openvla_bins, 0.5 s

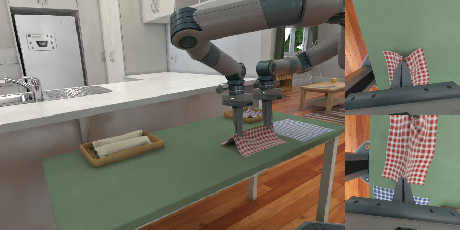R 451 41 1115, 10 98 18, -53 -10 84, 2. L 286 75 1014, 10 98 17, -53 -9 84, 2. Base. Camera 413, -5 -97 -25

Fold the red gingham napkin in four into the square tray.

122 86 123 110 132 118 0 122 86 124 110 132 118 0 128 128 128
